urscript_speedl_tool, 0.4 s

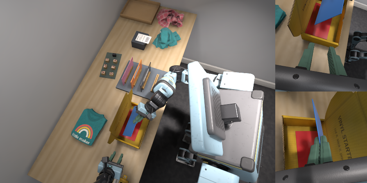R -62 944 214, -64 63 -44, -76 -57 30, 1. L -154 920 30, 20 74 65, 96 -1 -29, 30. Base. Camera 1126, -5 92 39, 100 5 0

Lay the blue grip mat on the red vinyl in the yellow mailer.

speedl(in_tool([-0.015, -0.008, 0.021, -0.02, 0.00, -0.02]), a=5) # right
rq_move(254) # right
speedl(in_tool([0.000, 0.000, 0.000, 0.00, 0.00, 0.00]), a=5) # left
rq_move(185) # left
set_base([0.000, 0.000, 0.000])
